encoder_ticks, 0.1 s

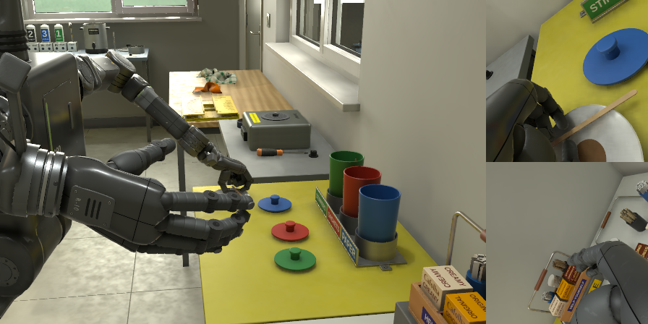R joints 1 54 56 115 -94 78 -90, 382 -468 461, 64 76 -8, 70 -63 -34, 96, tips 15 -12 123, 21 106 124, 4 106 125, -13 107 122, -28 104 102. L joints 24 85 -63 101 13 -32 91, 393 520 13, 12 5 -99, -92 -37 -13, 6, tips 18 -32 106, 18 -62 108, 7 -44 74, -10 -40 66, -21 -39 59. Torso joints 342. Base. Camera 433 -979 662, -2 94 -34, 100 1 0
2064,2660,2689,3355,975,2938,1027,96,15,-12,123,21,106,124,4,106,125,-13,107,122,-28,104,102,2321,3013,1327,3198,2193,1685,3085,6,18,-32,106,18,-62,108,7,-44,74,-10,-40,66,-21,-39,59,342,0,0,2048

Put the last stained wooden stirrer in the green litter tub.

2064,2660,2689,3356,975,2938,1027,96,15,-12,123,21,106,124,4,106,125,-13,107,122,-28,104,102,2320,3014,1326,3198,2193,1685,3086,1,18,-37,106,19,-56,108,7,-44,74,-10,-41,65,-21,-39,59,342,0,0,2048
